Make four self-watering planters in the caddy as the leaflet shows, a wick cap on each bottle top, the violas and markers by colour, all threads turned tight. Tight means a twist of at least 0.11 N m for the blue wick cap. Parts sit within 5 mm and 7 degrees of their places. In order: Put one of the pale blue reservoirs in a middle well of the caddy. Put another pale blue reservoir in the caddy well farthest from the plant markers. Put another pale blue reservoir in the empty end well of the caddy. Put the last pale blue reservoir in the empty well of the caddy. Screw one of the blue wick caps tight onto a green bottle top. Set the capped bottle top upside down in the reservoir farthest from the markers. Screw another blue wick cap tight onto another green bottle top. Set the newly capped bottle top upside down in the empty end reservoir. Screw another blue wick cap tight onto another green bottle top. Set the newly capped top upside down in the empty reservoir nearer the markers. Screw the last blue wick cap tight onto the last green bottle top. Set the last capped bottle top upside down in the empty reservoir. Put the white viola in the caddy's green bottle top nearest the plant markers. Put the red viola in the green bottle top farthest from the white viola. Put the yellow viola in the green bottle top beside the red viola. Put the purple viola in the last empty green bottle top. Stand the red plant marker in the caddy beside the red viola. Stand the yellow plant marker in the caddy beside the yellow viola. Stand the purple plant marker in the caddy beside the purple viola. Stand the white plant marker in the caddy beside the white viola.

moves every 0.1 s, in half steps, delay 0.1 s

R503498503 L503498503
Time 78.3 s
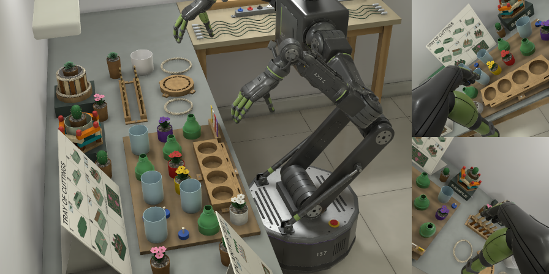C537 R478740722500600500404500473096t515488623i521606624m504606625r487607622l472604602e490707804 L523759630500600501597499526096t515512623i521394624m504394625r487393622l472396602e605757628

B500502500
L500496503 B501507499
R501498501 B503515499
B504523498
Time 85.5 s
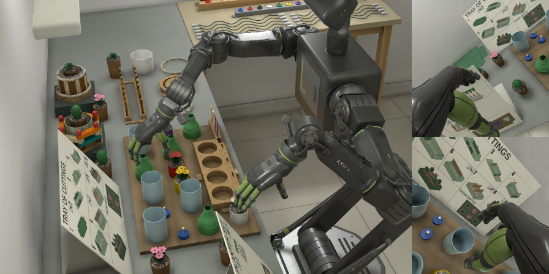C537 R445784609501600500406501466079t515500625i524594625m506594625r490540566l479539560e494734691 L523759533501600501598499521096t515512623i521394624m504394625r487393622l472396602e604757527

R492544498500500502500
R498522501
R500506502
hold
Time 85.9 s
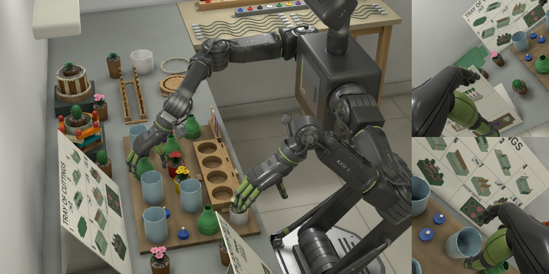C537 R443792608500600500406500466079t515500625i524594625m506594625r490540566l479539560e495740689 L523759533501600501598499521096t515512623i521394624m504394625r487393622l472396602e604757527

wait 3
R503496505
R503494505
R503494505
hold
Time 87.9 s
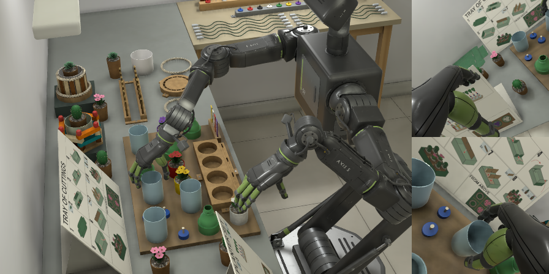C537 R444804608500600500406500467075t515502625i524592625m506592625r490540566l479539560e495746688 L523759533501600501598499521096t515512623i521394624m504394625r487393622l472396602e604757527

Rt500503500i500494500m500495500
Rt500505500i500494500m500495500
Rt500506500i500494500m500495500
Ri500495500m500495500
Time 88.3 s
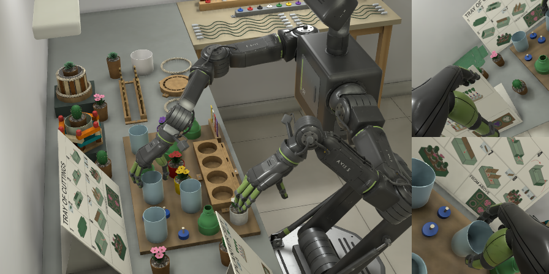C537 R444804608500600500406500467063t515506624i524583625m506585625r490540566l479539560e495746688 L523759533501600501598499521096t515512623i521394624m504394625r487393622l472396602e604757527

Rt500499500i500499500m500495500
Rt500501500m500499500
Rt500506500i500498500m500499499r500500499l500500499
Rt500511500i500496500m500498499r500500497l500500497
R501496504t500509500
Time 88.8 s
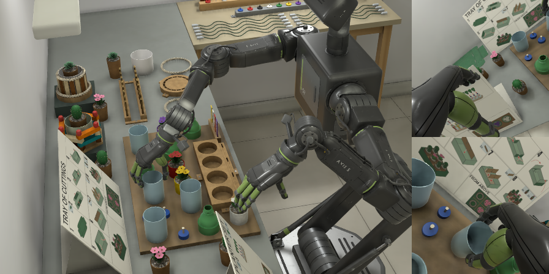C537 R444804608500600500406500467060t515507624i524582625m506583625r490540566l479539560e495746688 L523759533501600501598499521096t515512623i521394624m504394625r487393622l472396602e604757527

R505484505i499495500m500496500r500500497
R508466508r500500497l501500497
R515442514r500500497
R524422520r500500497
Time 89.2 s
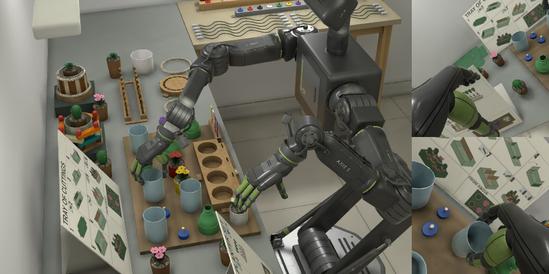C537 R444800608500600500406500467057t515509624i524581625m506582625r490540563l479539557e494744690 L523759533501600501598499521096t515512623i521394624m504394625r487393622l472396602e604757527

R531410526t501508500r500500497l500501498
R537406532
R548422541
R558442548r500501499l500501499e497470553
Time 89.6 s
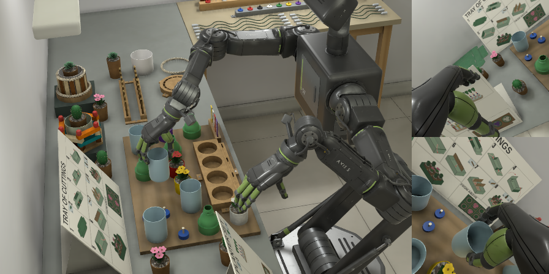C537 R450782613499600500406499466057t515509624i523581625m506582625r490540559l479540554e493733698 L523759533501600501598499521096t515512623i521394624m504394625r487393622l472396602e604757527

R568468556500498498500
R577492565
R580516567r499501499
R579534565
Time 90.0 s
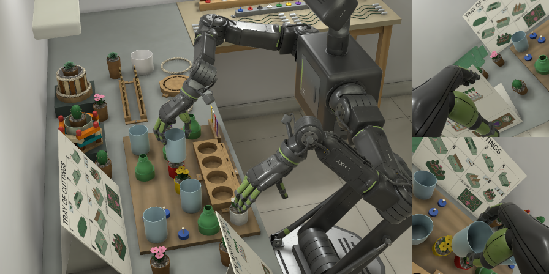C537 R465775625499600500406499466057t515509625i523581625m506582625r490541558l479541553e493728712 L523759533501600501598499521096t515512623i521394624m504394625r487393622l472396602e604757527

R575548562
R574556560
R565558553
R553554544
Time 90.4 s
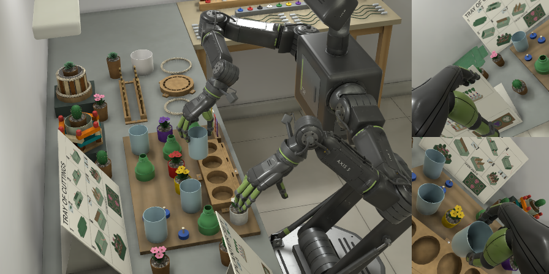C537 R481784638499600500406499466057t515509625i523581625m506582625r490541558l478541553e493731724 L523759533501600501598499521096t515512623i521394624m504394625r487393622l472396602e604757527

R538542530
R522528518
R510514509
hold
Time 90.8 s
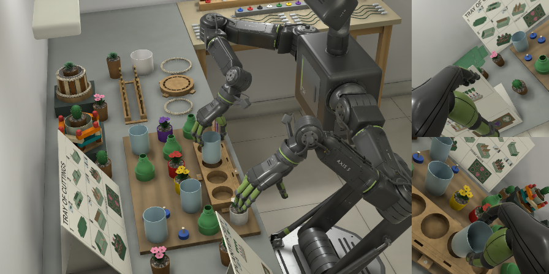C537 R490794645499600500406499466057t515509625i523581625m506582625r490541558l478541553e493736728 L523759533501600501598499521096t515512623i521394624m504394625r487393622l472396602e604757527

hold
hold
R500500498
R499504496
R499506496500500498500
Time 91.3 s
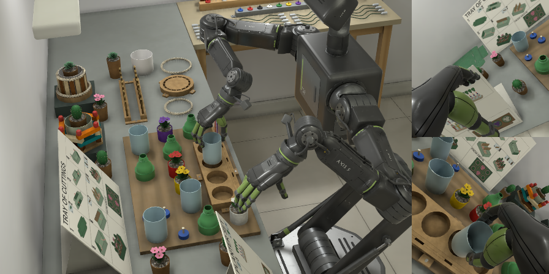C537 R490795645500600500406500466057t515509625i523581625m506582625r490541558l478541553e493737727 L523759533501600501598499521096t515512623i521394624m504394625r487393622l472396602e604757527

R500506498
R502506500
R501508502
R501508502
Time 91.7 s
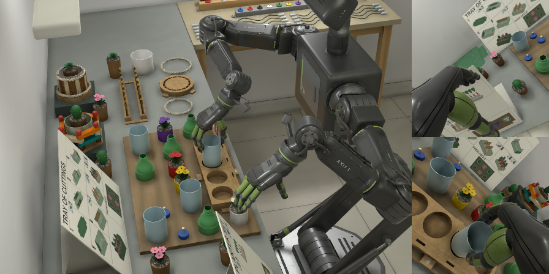C537 R489796644501600501406501466057t515509625i523581625m506582625r490541558l478541553e493738726 L523759533501600501598499521096t515512623i521394624m504394625r487393622l472396602e604757527

R501508502
R501508502
R501508502
R501508502
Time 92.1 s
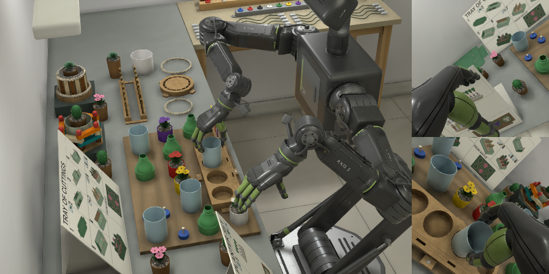C537 R489799644501600500406501466057t515509625i523581625m506582625r490541558l478541553e493739726 L523759533501600501598499521096t515512623i521394624m504394625r487393622l472396602e604757527

R501508502
R501508502
R501508502
R501510502
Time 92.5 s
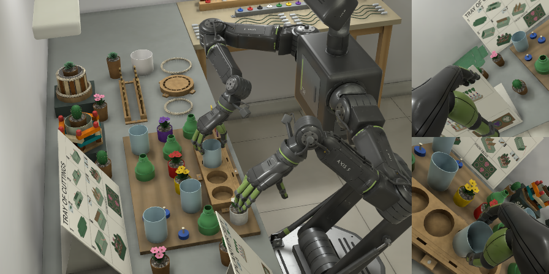C537 R489801644501600500406501466057t515509625i523581625m506582625r490541558l478541553e493740726 L523759533501600501598499521096t515512623i521394624m504394625r487393622l472396602e604757527

R501508502
R501504502
Rt499507500i500496500r500501499
hold
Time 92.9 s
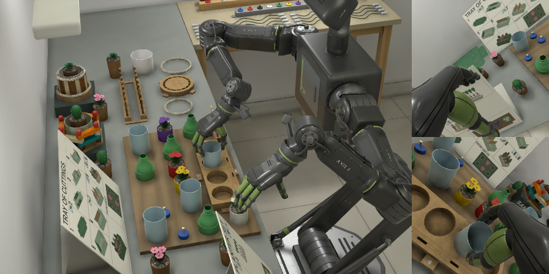C537 R489803644501600500406501466057t515509625i523581625m506582625r490541558l478541553e492741726 L523759533501600501598499521096t515512623i521394624m504394625r487393622l472396602e604757527

hold
hold
hold
R501500502t501508500
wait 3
R500500502 Li501500500r500508501l500501501
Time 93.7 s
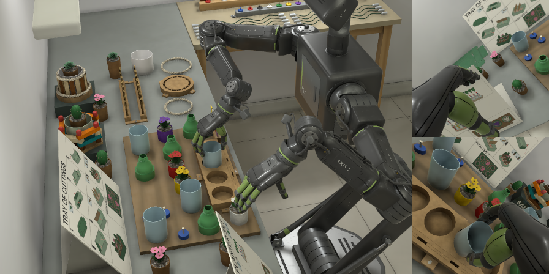C537 R489803644500600500406501466057t514509625i524581626m506582625r490542557l478541552e492741726 L523759533501600501598499521096t515512623i521394624m504394625r487393622l472396602e604757527

Li502500500m501500500r500538496l502520507
Rt502507500 Lm502500500r502563471l505552498
Li502500500r502555450l507563471
Lr502528451l505543452
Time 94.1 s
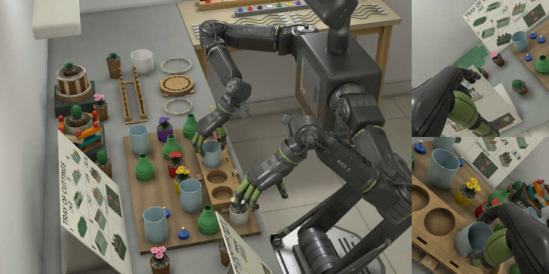C537 R489803644501600500406501466057t515509625i524581626m506582625r490542557l478541552e493741726 L523759533501600501598499521096t515512623i523395624m505394625r488446607l475433608e604757527

Lr501506472
Ll500500481
Lr500499497
Lr500500498
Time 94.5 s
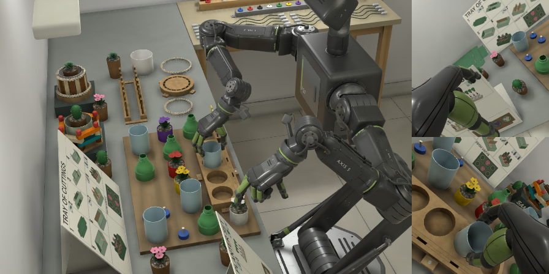C537 R489803644501600500406501466057t515509625i524581626m506582625r490542557l478541552e493741726 L523759533501600501598499521096t515512623i524395624m506394625r490461568l478461561e604757527

Le487516501
L502498500r500500499e477528502
Le474530504
Le470528505
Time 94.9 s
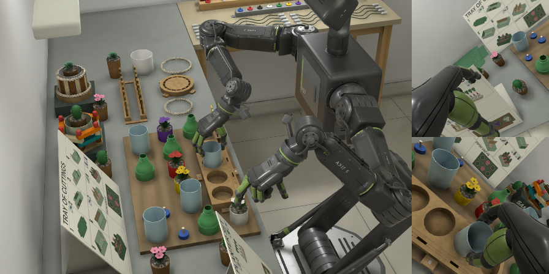C537 R489803644501600500406501466057t515509625i524581626m506582625r490542557l478541552e493742726 L523759533500600501598499521096t515512623i524395624m506394625r490460566l478462560e602760527

Rt500505500i500498500m500498500 L499498506t500494501i500508501m500507500e470526505
Rt500502500i500499500m500499500 L487498511500498500500t500488501m500512500e473512501
R501498502t500499500i500501500m500501500 L471496515500496500500t500492501i500507501e481488495
R500488502t500497500i500504500m500504500 L451496525500494500500t500494500i500504500m500505500e478466490
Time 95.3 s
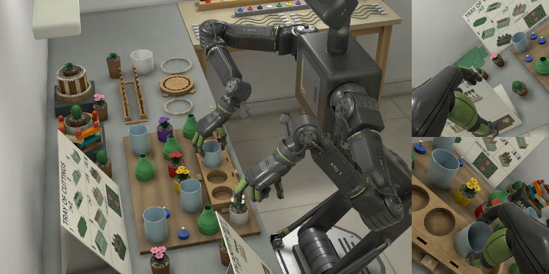C537 R489803644501600500406501466058t515508625i524581626m506582625r490542557l478541552e493741726 L520759534500600501598499521087t515504624i524402625m506403625r490460566l478462560e596764528

R495474505t500495500i500507500m500507500r500500501 L434498533500492500500t500493501i500505500m500503500l501499499e452472494
R481460512498502501500t500489500i500513500m500512500r500500502l500500502 L420498540500492502500t500498500i500502500m500501500e421492503
R463454517498506501500t500493500i500510500r500499506l500500503 L406498546500490502500e398500512
R442458527500508500500m500506500l500500503 L403498550500490502500e394502521
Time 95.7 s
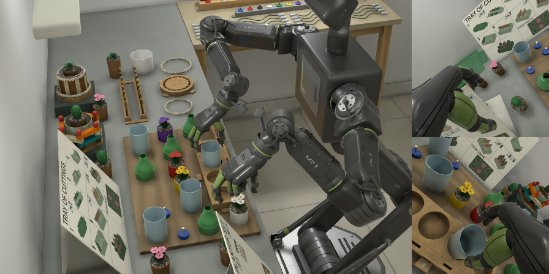C537 R486797645500600500406500467076t515500625i524591626m506591626r490542559l478541553e493739728 L505759541501600501596499527077t515499625i524406626m506406625r490460566l479461559e585759527

R423464534500508500500m500501500r500500504l501497504 L405500550500490502500
R414470540500510500500r500500502l501498503 L410510547498490501500t500501500
R409476541500512500500r500500502l501499503 L413520544498492501500
R407482541500512502500l500500502 L418536539500492502500
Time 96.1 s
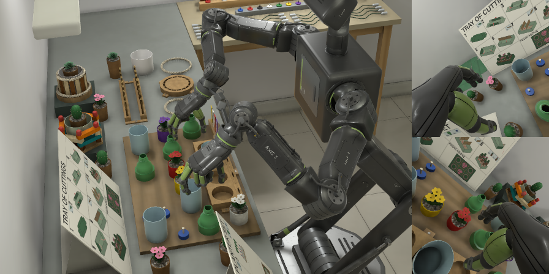C537 R469790652501600500404501474080t515499625i524594626m506594626r490541564l479539558e495735736 L484761552501600500594499534080t515500624i524405626m506406625r490460566l479461559e562760534

R407486541500512502500r500500502 L422550538500492502500
R407492543500512502500r500499501 L427560537500492500500e457516532
R407496543500512502500 L427564535500492502500e459514533
R407500541500510502500 L427566535500492502500
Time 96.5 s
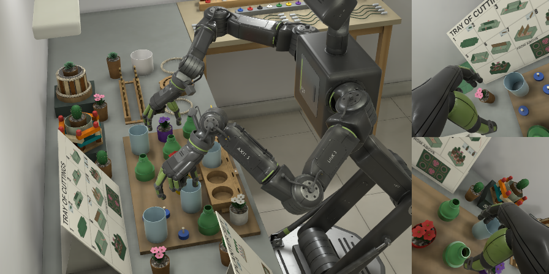C537 R448788661500600500402500483080t515499625i524594626m506594626r490540566l479539559e497735740 L467772560501600501592499540080t515501624i524405626m506406625r490460566l479461559e549764542

R410502539500510502500 L431566536500492502500
R423508534500510502500 L441562531498494501500
R442514527500508502500 L453558523500496502500
R465518516 L469546515500496502500e482524531
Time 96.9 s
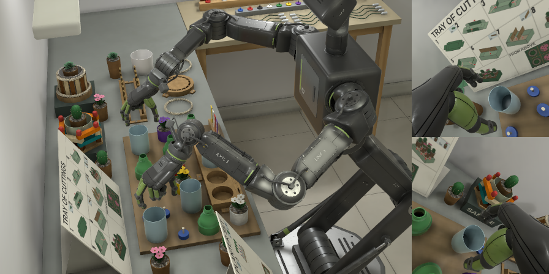C537 R430789670500600499401500490080t515499625i524594626m506594626r490540566l479539559e496737738 L452787568501600500590500545080t515501624i524405626m506406625r490460566l479461559e540768551

R486518507500502502500 L485530509
R498510501 L495514503
hold
hold
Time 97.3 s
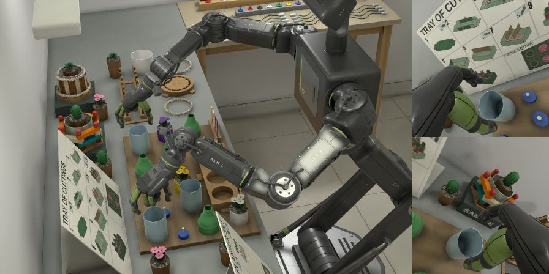C537 R426793671500600499400500491080t515499625i524594626m506594626r490540566l479539559e496739737 L448793569500600500589500546080t515501624i524405626m506406625r490460566l479461559e538771555

hold
R502498500
hold
R502496500 L504496501
L506494501
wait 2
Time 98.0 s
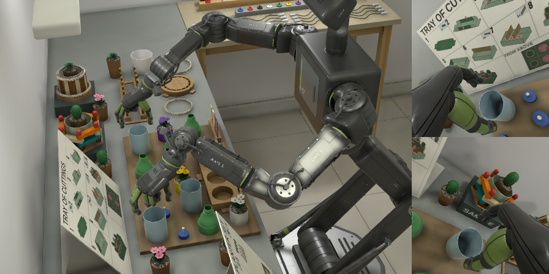C537 R426793671500600499400499491080t515499625i524594626m506594626r490540566l479539559e495739737 L449792569500600500589500546080t515501624i524405626m506406625r490460566l479461559e538771555

hold
L502514500t500497500m500501500
L501532502500500498500t500493501i500503500m500504500r500500498l500500498
L502546500t500498500i500501500m500501500r501500500l500501500
